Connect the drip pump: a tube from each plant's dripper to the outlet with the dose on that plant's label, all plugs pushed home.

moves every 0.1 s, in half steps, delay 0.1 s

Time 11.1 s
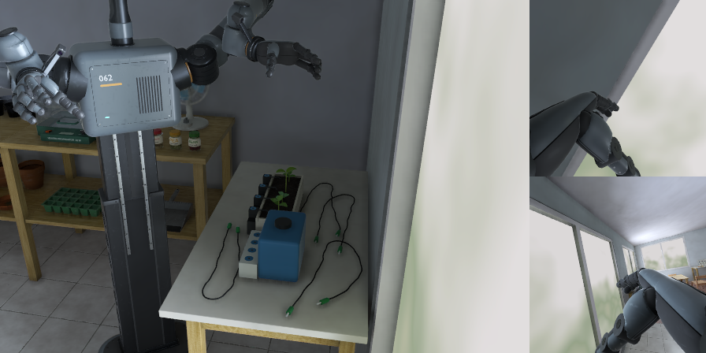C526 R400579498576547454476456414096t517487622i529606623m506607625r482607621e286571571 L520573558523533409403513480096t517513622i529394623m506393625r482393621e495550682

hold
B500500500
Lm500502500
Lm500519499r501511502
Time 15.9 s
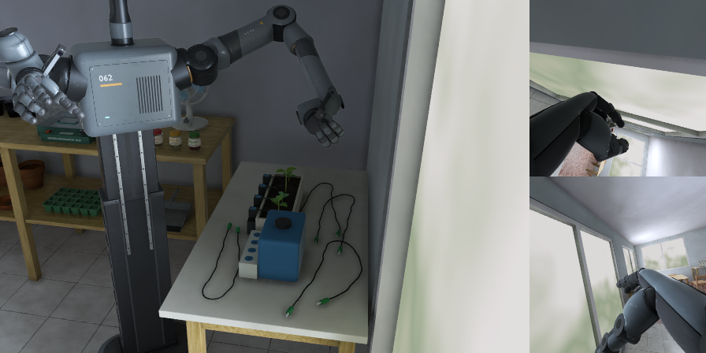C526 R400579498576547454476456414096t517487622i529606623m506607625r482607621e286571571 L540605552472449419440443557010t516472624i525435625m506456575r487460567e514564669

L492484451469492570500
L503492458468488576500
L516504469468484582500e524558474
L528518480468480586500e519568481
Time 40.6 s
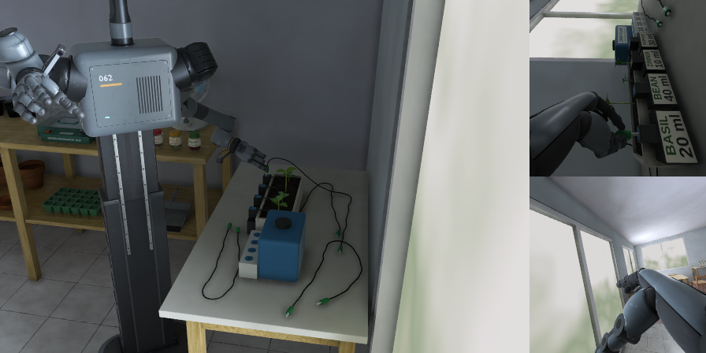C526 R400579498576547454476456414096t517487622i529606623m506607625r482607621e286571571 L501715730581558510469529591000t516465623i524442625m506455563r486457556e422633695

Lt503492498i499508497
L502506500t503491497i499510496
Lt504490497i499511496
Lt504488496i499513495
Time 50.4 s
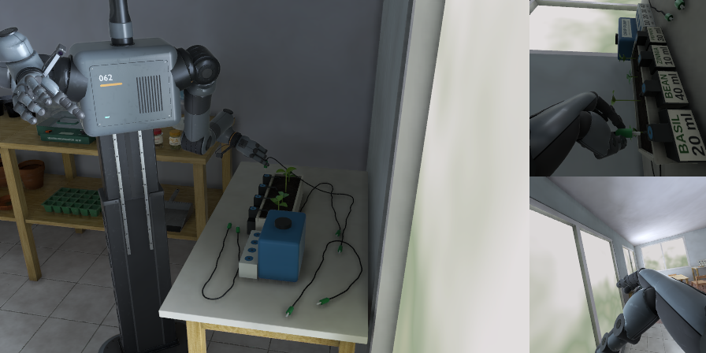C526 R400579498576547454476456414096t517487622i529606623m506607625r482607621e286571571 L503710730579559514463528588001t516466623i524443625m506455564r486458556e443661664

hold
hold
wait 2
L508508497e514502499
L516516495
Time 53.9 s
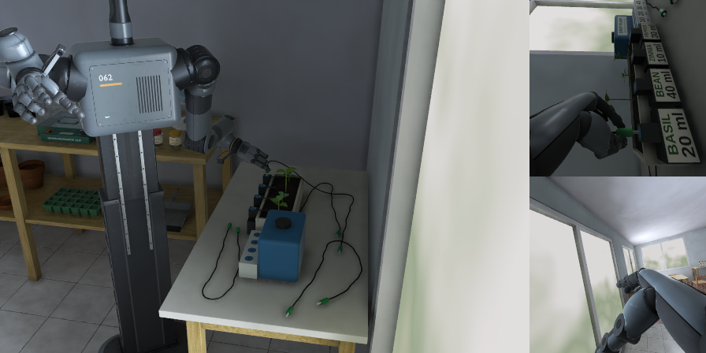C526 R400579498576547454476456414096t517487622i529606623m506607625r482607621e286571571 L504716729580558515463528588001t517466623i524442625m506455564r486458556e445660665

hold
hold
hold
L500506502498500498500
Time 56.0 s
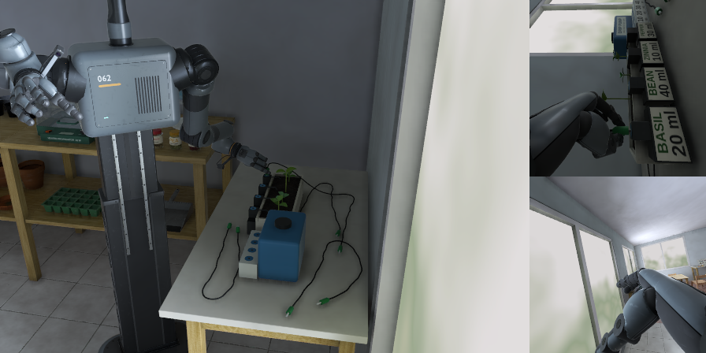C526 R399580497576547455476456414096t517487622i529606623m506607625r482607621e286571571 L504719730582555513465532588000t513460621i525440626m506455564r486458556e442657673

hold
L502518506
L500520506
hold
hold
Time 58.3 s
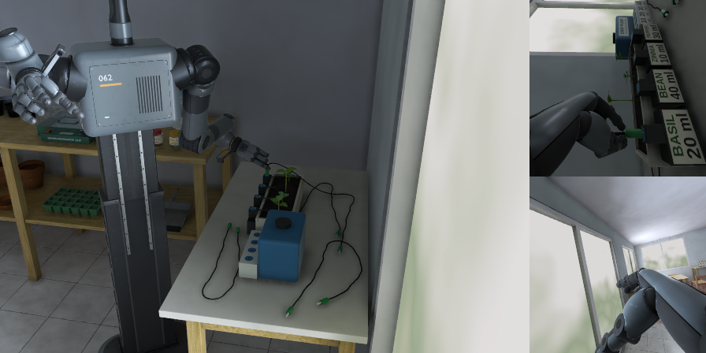C526 R400579497576547454476456414096t517487622i529606623m506607625r482607621e286571571 L504714729580558515463528589001t517466624i524442625m506456574r487460566e441660665

L500504500t500495500i499506500e512502499
L500510500t500495500i499506499e512502501
L500514500t501495500i500504499
L500518504t501494500i500502499
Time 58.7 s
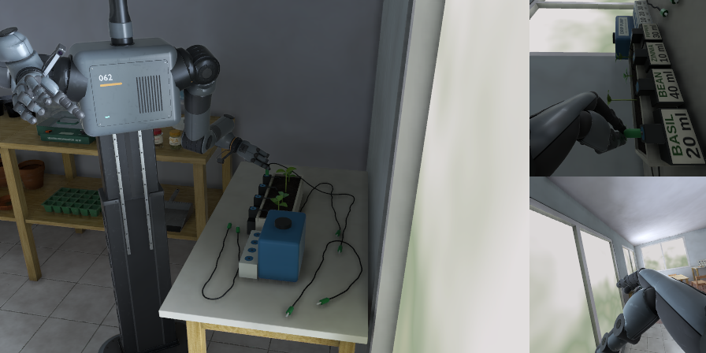C526 R400579498576547454476456414096t517487622i529606623m506607625r482607621e286571571 L504714729581557514464529589000t516462624i524446626m506456575r487460566e444660665

L502526506500500502500t502493499e497494516
L502530506t502491498i499511496e493492518
L502534506t504481493i498524490m500500498r500500498e495494516
Lt506471487i497535482m500500497r500500497e497496512
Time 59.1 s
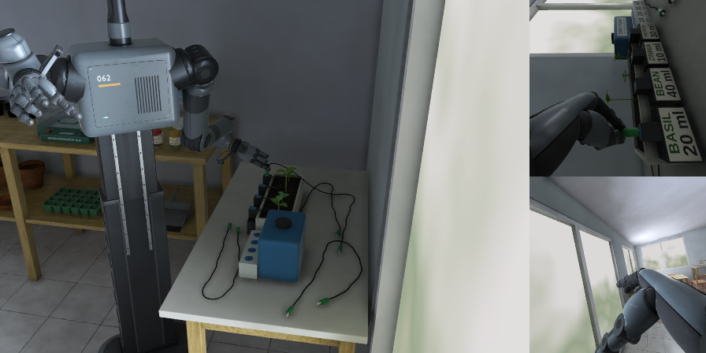C526 R399580497576547455475456414096t517487622i529606623m506607625r482607621e286571571 L504715730581556514464529589000t514459624i524445626m506456575r487460566e443659668

Lt508468484i497538479
L502524506t508471485m500500497r500500497
L502524506i497536479m500500497r500500497
L499524508m500500497
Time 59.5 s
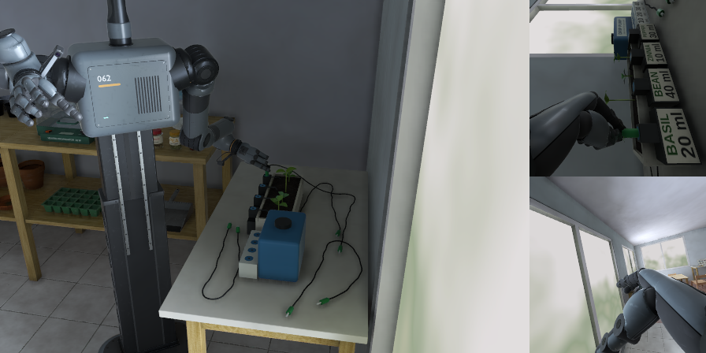C526 R399580496576547455475456414096t517487622i529606623m506607625r482607621e286571571 L504716729582556514465529589000t513455623i524447626m506456571r487460563e442659669

L500520506t507475488i497533482m500500497r500500497
L500512502t507478489i497531483m500500497e505504490
L500504498t507479491i498530485m500500497r500499497e507508482
L500498496t507480491i498528486m500500497e508508479
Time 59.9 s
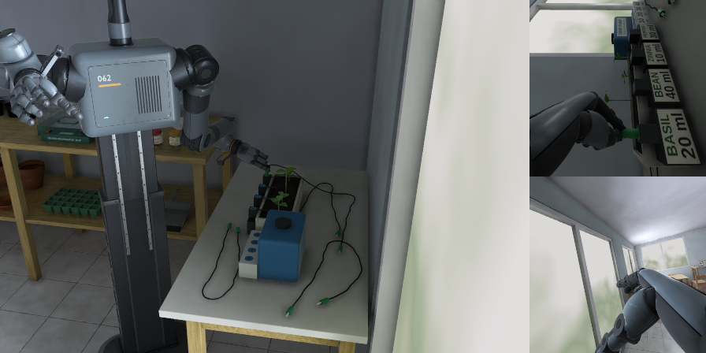C526 R399580497576547455476456414096t517487622i529606623m506607625r482607621e286571571 L504716729581557514464529589000t512455622i524447626m506456567r487459559e443659668

L498494494t506481492m500500497r500499498e503506484
Li498526487r500499498
L498496500t506481492i498525488m500499498r500499499
Lt506482492r500499499
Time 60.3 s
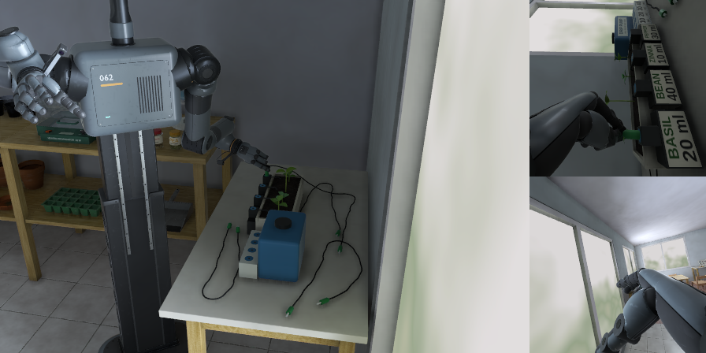C526 R400579498576547454476455414096t517487622i529606623m506607625r482607621e286571571 L504716728580558514464529588000t513455623i524448625m506456564r487458557e444660665

hold
Li498524488
hold
L498494502
hold
Lt505482493
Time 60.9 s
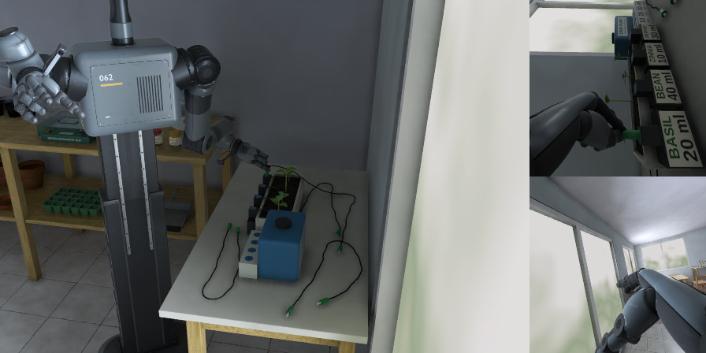C526 R400579498576547454476456414096t517487622i529606623m506607625r482607621e286571571 L504715728580558514464529589000t514456622i524449625m506455563r486457556e444660665

hold
hold
L498496500t505485494i498520490m500500501r500500501
L498498500t504499499i500506497m500501505r500501504e510502499
Lt503514501i501488501m500501510r500503507e512502499
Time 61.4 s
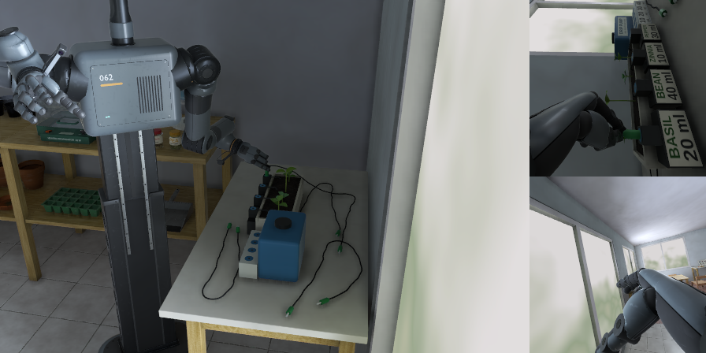C526 R400579498576547454476456414096t517487622i529606623m506607625r482607621e286571571 L504715728580558514464529589000t514455623i524449625m506455563r486457556e444660665

Lt502517501i501483501m500500508r500501506
L490500495t502518500i502479500m500500506r500500506
L484498493t501512500i501490499m500500503r500500505e503506490
L473494492t501505500i500498499r500501503e505508484
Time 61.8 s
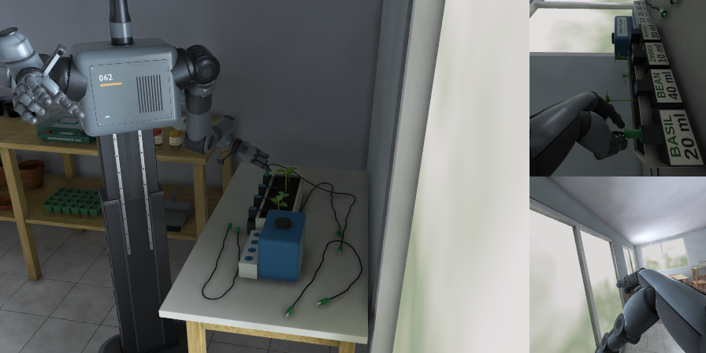C526 R400579498576547454476456414096t517487622i529606623m506607625r482607621e286571571 L504715729581557514464529589010t516471624i525434626m506456573r487459563e445660664

L463492489t500500501e505508482
L457490489t500499500i500502500e503506482
L459488489e499504484
L467486492e489502487
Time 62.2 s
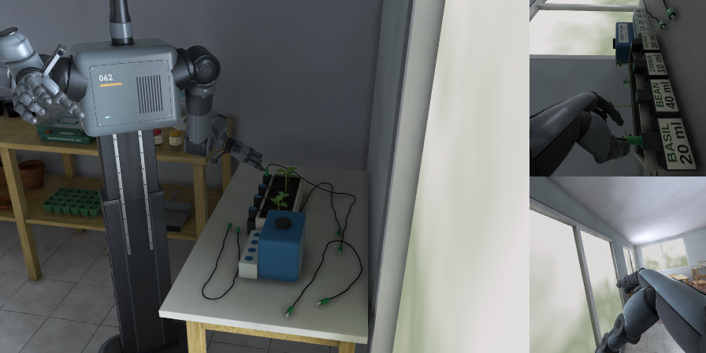C526 R400579498576547454476456414096t517487622i529606623m506607625r482607621e286571571 L496713727581558514464529589016t517476624i525432625m506456574r487460567e446662660

L474484494e483502491
L486488497
hold
hold
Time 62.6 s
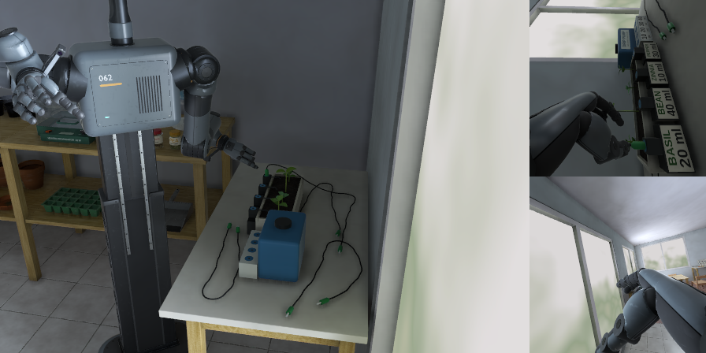C526 R400579498576547454476456414096t517487622i529606623m506607625r482607621e286571571 L491710725580558515464529589015t517476623i525432625m506456574r487460567e444662658

hold
hold
hold
L500502500
hold
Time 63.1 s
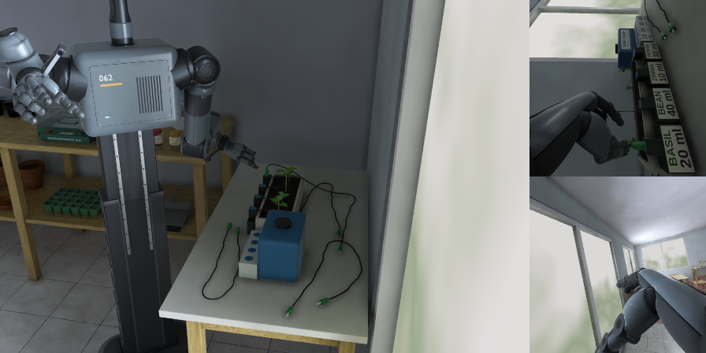C526 R400579498576547454476456414096t517487622i529606623m506607625r482607621e286571571 L491710725581558514464529589015t517476623i525432625m506456574r487460567e444662658

hold
hold
L498486504496508504500t500504500i501496500
L493470508493514510500e506494525
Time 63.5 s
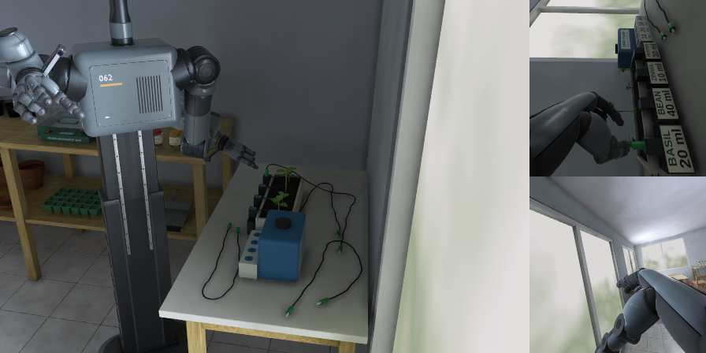C526 R400579498576547454476456414096t517487622i529606623m506607625r482607621e286571571 L491710725581558514464529589015t517476623i525432625m506456574r487460567e444662658

L491448507491518515500t500503500e488490529
L496434498486518521500e460486525
L512426475486514527500e456492505
L532428448488510531500e475502482
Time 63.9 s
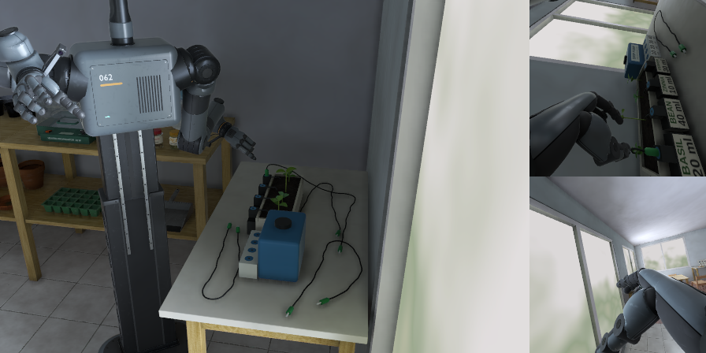C526 R400579498576547454476456414096t517487622i529606623m506607625r482607621e286571571 L489699725573569499471532590020t517479623i526428625m506456574r487460566e440660663

L553448428488506533500e501510466
L566472419488502533500e521514459
L572496415490500533500e535514454
L574510417490500533500e545514455
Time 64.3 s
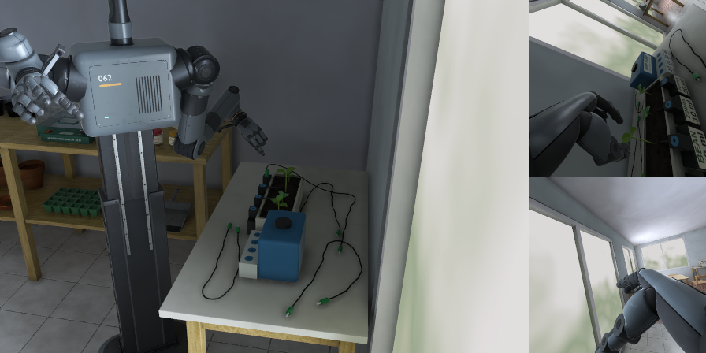C526 R400579497576547454476456414096t517487622i529606623m506607625r482607621e286571571 L500690709553584491466531589020t517479623i526428625m506456574r487460566e439662657

L572518421490500533500e549512460
L570524423490500533500e553510462
L570532425492498533500e559506462
L572540425493498536500e563502461
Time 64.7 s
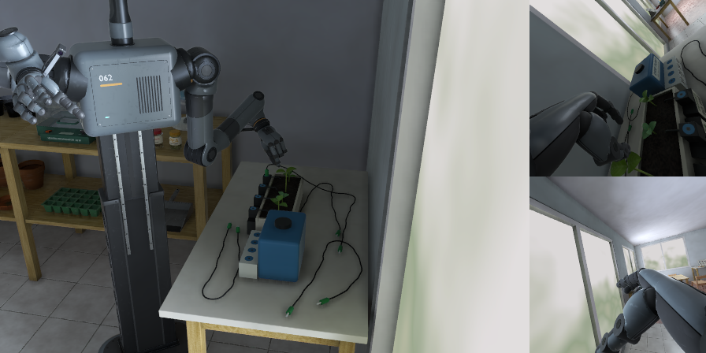C526 R400579498576547454476456414096t517487622i529606623m506607625r482607621e286571571 L515695692530594484458528586020t517479623i526428625m506456574r487460566e449664648

L569546429493498536500e556498470
L569550431493498536500e547496481
L567556435496496534500e543496489
L565564441499494534500e543494493
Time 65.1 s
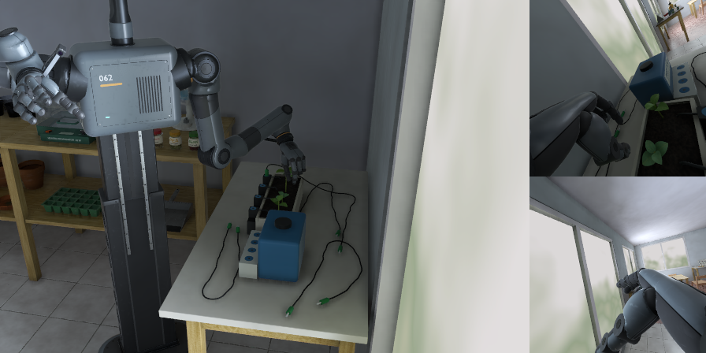C526 R400579498576547454476456414096t517487622i529606623m506607625r482607621e286571571 L529706677505598480450520584020t517479623i526428625m506456574r487460566e461664642

L560572444501494534500e548490500
L556578452501494534500e552488508
L549582463501494534500e557484520
L540580479502496532500e562478533
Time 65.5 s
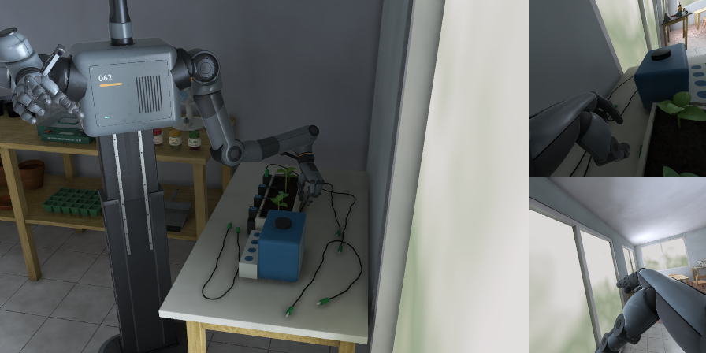C526 R400580498576547455476456414096t517487622i529606623m506607625r482607621e286571571 L540722666480596479443506582020t517479623i526428625m506456574r487460566e472662642

L525568492504498530500
L512554501504498526500
L506536502503498518500
L502520504501498510500
